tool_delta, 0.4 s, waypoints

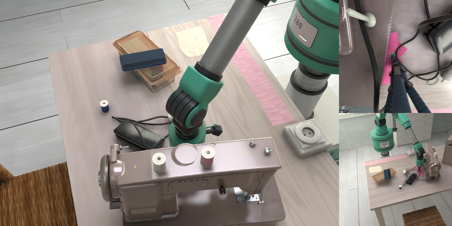R 46 948 484, 4 100 -3, -86 5 51, 2. Camera 965, -1 81 59, 100 1 0

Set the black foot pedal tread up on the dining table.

R500495495501501499498
